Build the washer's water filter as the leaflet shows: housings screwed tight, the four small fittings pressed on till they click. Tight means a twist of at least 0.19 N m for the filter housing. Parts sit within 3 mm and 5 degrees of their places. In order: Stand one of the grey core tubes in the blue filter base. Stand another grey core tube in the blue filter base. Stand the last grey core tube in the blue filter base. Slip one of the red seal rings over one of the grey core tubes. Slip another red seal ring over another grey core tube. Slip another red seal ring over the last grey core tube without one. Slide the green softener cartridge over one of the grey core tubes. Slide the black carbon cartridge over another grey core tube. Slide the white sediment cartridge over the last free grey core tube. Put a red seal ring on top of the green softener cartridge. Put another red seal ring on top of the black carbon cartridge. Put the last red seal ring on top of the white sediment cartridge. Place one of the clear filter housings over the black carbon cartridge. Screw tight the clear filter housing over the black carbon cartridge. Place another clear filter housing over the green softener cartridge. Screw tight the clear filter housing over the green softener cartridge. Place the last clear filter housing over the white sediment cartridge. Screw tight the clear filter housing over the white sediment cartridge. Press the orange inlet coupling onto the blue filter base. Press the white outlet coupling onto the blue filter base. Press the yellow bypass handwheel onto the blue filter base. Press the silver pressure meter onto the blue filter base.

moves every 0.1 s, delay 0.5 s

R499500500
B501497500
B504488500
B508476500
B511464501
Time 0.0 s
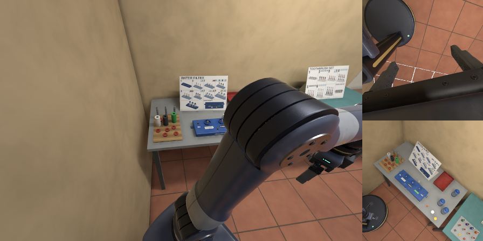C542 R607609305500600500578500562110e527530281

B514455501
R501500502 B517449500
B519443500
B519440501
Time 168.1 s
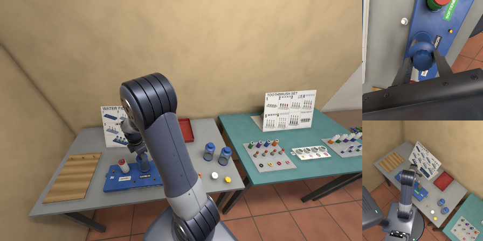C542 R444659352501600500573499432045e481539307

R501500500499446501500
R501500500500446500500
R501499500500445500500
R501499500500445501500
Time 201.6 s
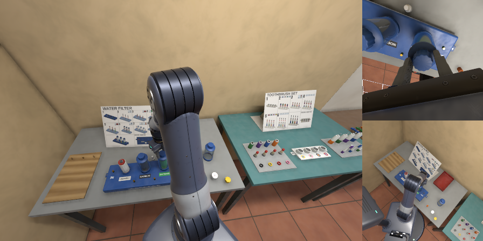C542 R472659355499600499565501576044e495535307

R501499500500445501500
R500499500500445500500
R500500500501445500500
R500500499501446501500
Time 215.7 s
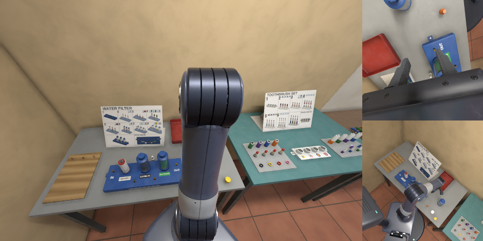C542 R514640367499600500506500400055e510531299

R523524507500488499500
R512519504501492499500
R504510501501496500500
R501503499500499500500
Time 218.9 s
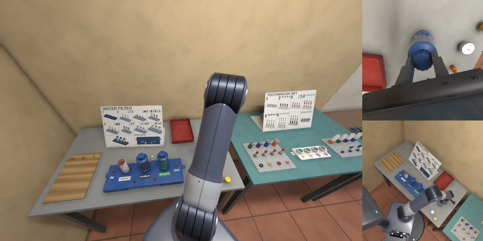C542 R545669376500600501551500414036e526545325

R500498500
R499489500500498500500
R496479500500496500500
R484471500500491500500
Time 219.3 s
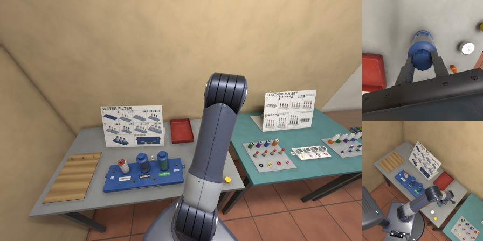C542 R545669376500600501551500414036e526545325

R470468501500487500500
R460470502500484500500
R456473502500483500500
R453476502500483501500
R452478501499483501500
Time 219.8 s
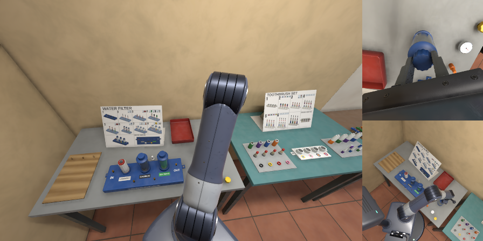C542 R544664376500600501553500415036e525543322

R452480501499483500500
R451481501500482500500
R450482501500482501500
R450483500500483501500
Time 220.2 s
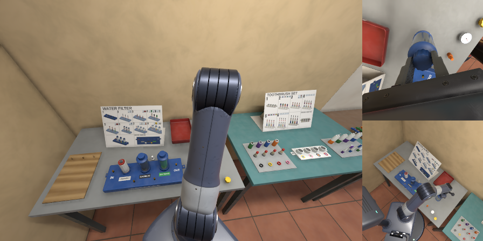C542 R528651377501600501571500430036e516537314

R451485499500483501500
R450485499500483501500
R449485499500483501500
R450486498500483500500
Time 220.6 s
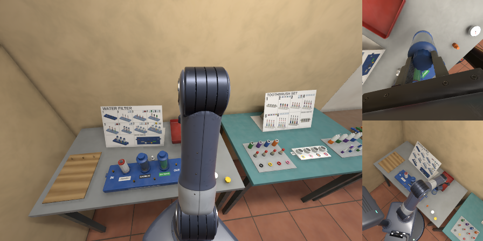C542 R507642378501600500587499451036e508535309

R450487496500483500500
R450488495500483501500
R450489494500482501500
R449489493500482501500
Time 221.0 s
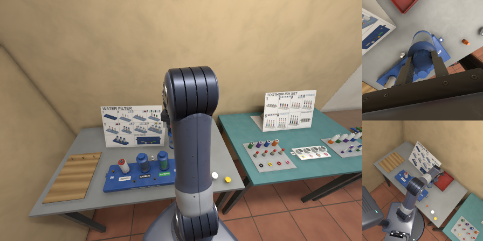C542 R484635378500600500597500475036e501534306

R450490492500483500500
R450491490500483500500
R451493486500483501500
R452495482500483501500
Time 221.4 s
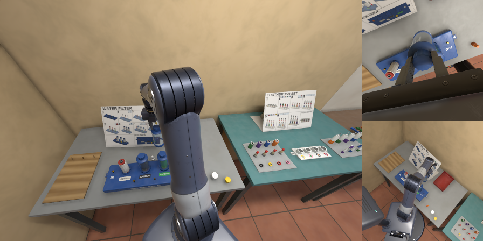C542 R462630377500600500600500502036e494535307

R454498477500483500500
R459501472499483500500
R469505466499484501500
R480508464500485501500
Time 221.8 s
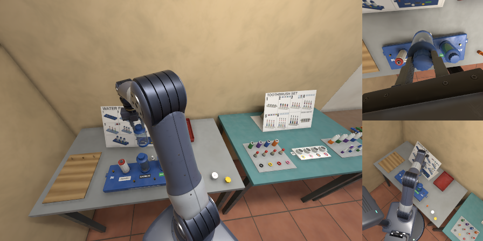C542 R439625373501600500596499528036e485538308

R492509469500488501500
R500507478500492500500
R503503489
R502500497
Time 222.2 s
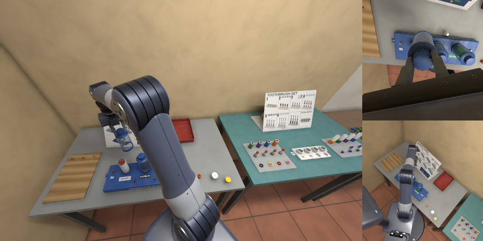C542 R419625363501600500585499552036e476540307

hold
hold
hold
hold
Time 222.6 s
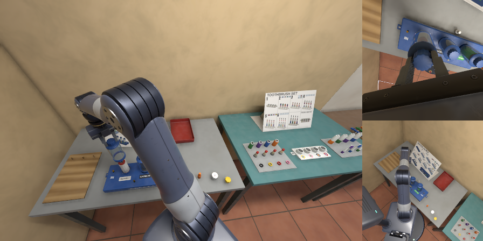C542 R413629350500600500574500567036e475539302

R502499500
R503499500
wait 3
R501502499497500498500
R501505499494500496500
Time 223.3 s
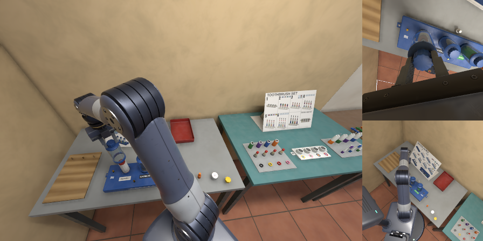C542 R413629350500600500574500567036e475539301

R501509499491500493500
R502510499489499490500
R502511499488499490500
R502512498489500492500
R502520499494500495500
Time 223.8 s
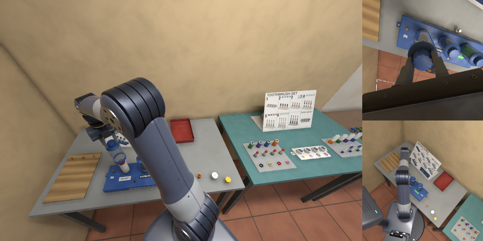C542 R414629350502600498574500567036e475539302

R502535498
R502550498499500499500
R499501501500500500500
hold
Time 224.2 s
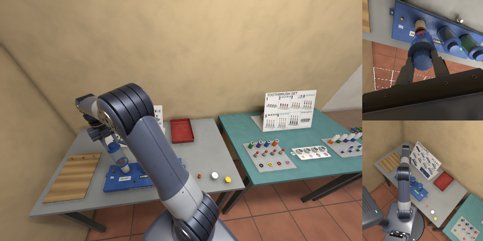C542 R414634349515597483573501568036e467546309

hold
hold
hold
R502498499501500501500
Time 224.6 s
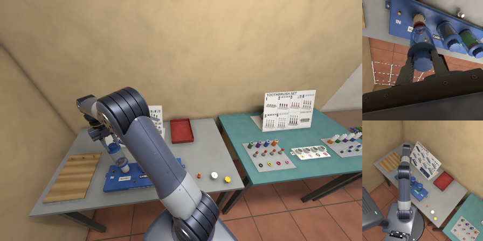C542 R413635350519596478573501568036e463549313

R503495498503500503500
R503493498506500505500
R503493498507500505500
R503495498506500504500
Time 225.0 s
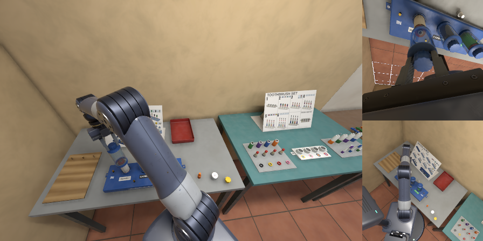C542 R413635349519596478573501568036e464549312

R503496498504500504500
hold
R502498500501500501500
hold
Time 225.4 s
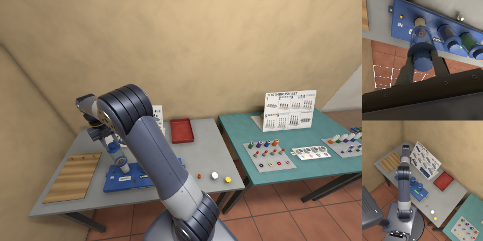C542 R414633349514598484573501568036e467546309

hold
R501508500
R500519500
R501528499
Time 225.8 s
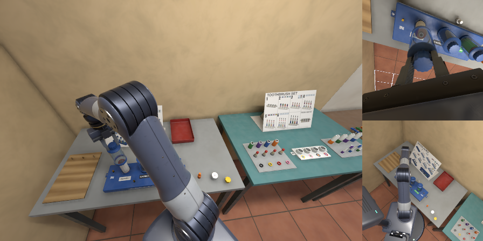C542 R415632348510599489573501568036e470543306

R501533499
R501535500
R501534500
R502527500
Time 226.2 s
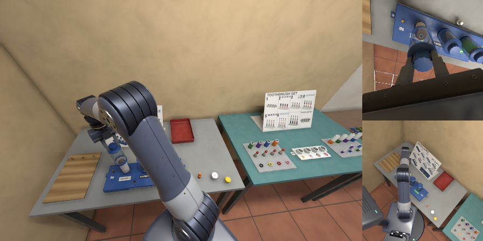C542 R415635349510599489573500568036e470543306

R502519499
R501512500
R501509500
hold
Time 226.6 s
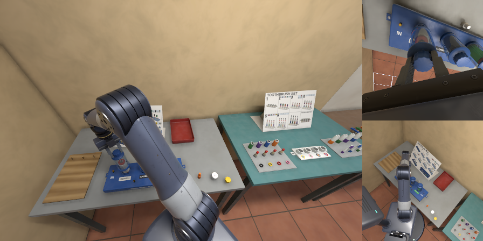C542 R415650348510599489573500568036e466547309

hold
R501501500501500500514
R501501500501500500511
R501501500500500500500
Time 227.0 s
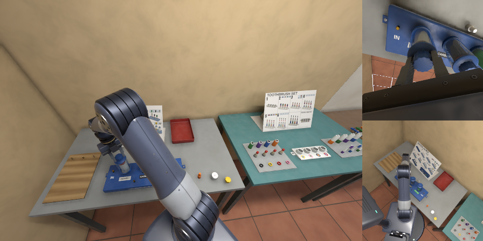C542 R415658348510599489573500568036e463550312

hold
hold
R500501500502500502500
R500500499504500503500
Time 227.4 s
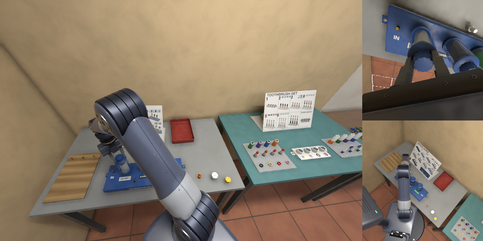C542 R415659348510599490573500568044e462550312

R501499499505500504500
R502498499505500505500
R502497499505500505500
R501497499504500504500
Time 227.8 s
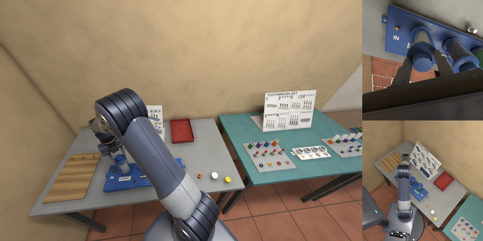C542 R415659348509599490573500568047e462550312

hold
R501499500
hold
R501500500500500500460
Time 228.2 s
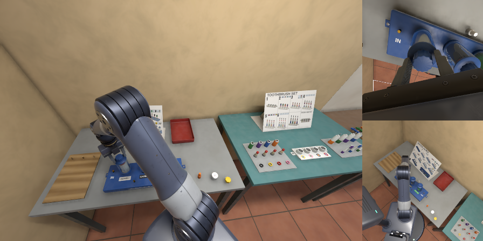C542 R415658348502600497573500568047e465547309

R501500500500500500460
R501499500500500500460
hold
hold
hold
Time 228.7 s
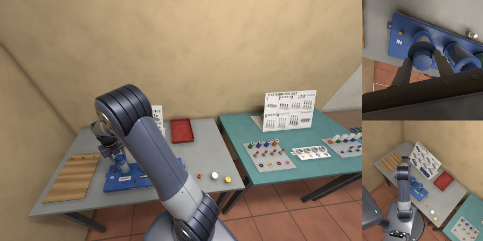C542 R415658348500600500573500568047e467546308

R501499500500523500500
R501499500501547500500
R501499500501554500500
R501499500501554499500
R501499500501555499500
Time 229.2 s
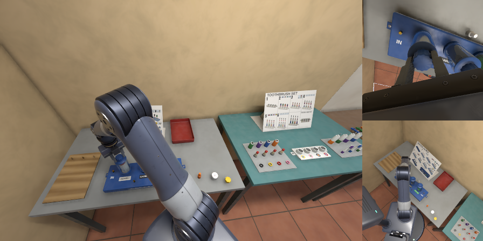C542 R415658348500600500573500568036e467546308

R501499500501555499500
R501499500500555499500
R501499500500555499500
R500499500500554499500
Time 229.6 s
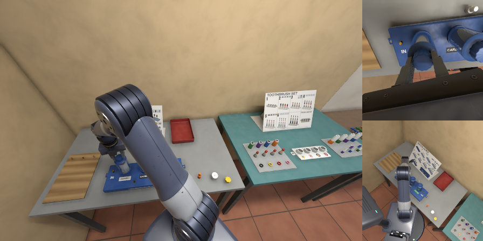C542 R415658348500600500598500519036e467546308

R500499500500554499500
R500499500500555499500
R500499500500553499500
R500499500500541499500
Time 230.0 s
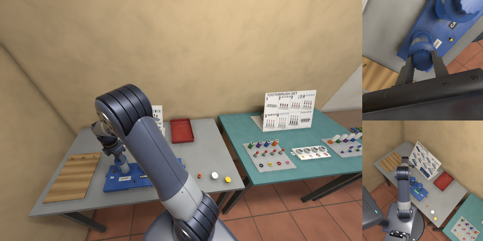C542 R415658348499600500580501440036e467546308

R500499500500527500514
R500499500500514500509
hold
hold
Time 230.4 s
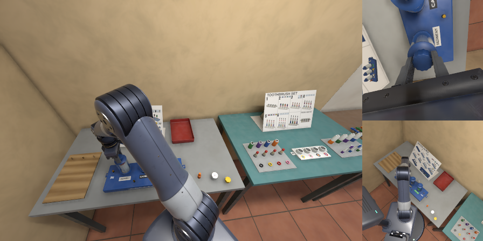C542 R415658348500600500509500400036e467546308

R501500500500496500500
R501500500500477500500
R501499500500456500500
R501499499499447500500
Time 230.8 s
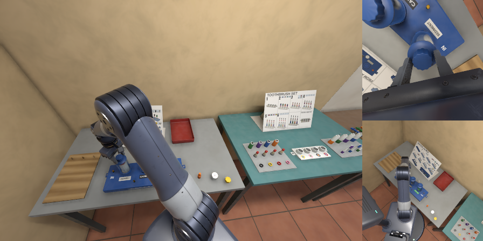C542 R415658348500600500465500406045e467546308

R502499500499446501500
R502500500500445501500
R501499500500445500500
R501499499500445500500
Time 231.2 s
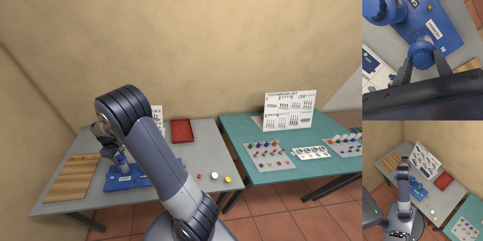C542 R415658348500600500479500402045e466546308

R501500500499446500500
R501499500499445500500
R501499500500445501500
R501499500500445501500
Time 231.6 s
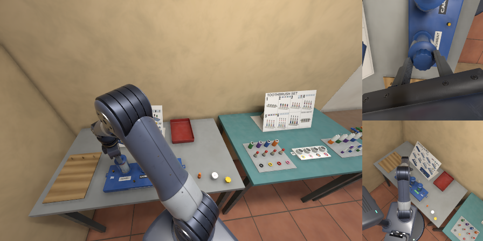C542 R415658348500600500557500418045e467546308

R501500500500445500500
R501500500500446500500
R501499499499445500500
R501499499499445500500
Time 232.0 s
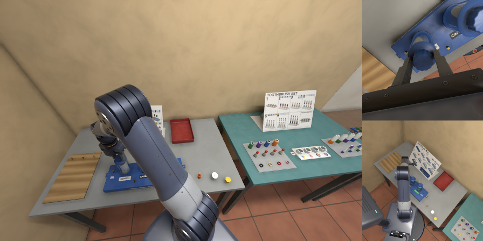C542 R415658348501600500599499488045e466546308

R501499500500445500500
R501499500500445501500
R501499500500445501500
R501500500500446500500
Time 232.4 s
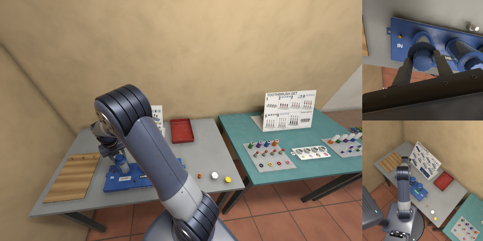C542 R415658348500600500576500565045e467546308

R501500500500445500500
R501499500500444500500
R502499500500445500500
R501499499499445500500
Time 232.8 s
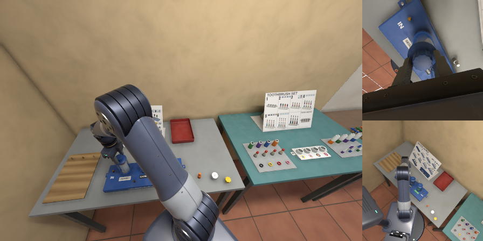C542 R415658348500600500502500600045e467546308

R501500499499446501500
R501500500500445501500
R501499500500447501500
R501499500500459500500
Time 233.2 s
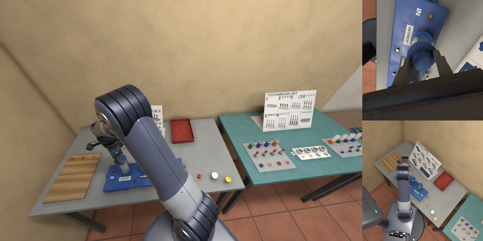C542 R415658348500600500427500569045e466546308

R501499500500473500500
R501499500500486500500
hold
hold
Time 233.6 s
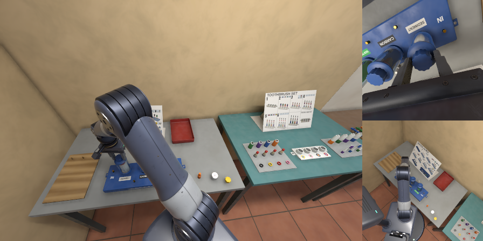C542 R415658348500600500400500492045e466546308

R501500500500500500479
hold
hold
R501499499
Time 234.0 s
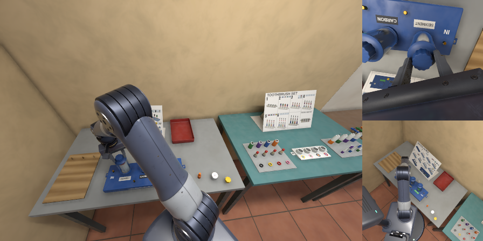C542 R415658348500600500414500450045e466546308

R501499499500504501500
R501499499500524500500
R501499499500545500500
R501499499500553500500
